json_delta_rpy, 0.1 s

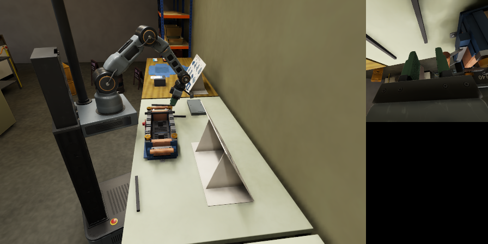R 468 29 121, -33 18 -93, -48 -88 1, 35. Base. Camera -77 -1053 682, 43 74 -51, 87 -49 2

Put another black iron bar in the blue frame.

{"arm": {"position": {"x": 2.3, "y": 1.6, "z": -16.1}, "rotation": {"roll": 0.3, "pitch": 0.4, "yaw": 0.1}}}
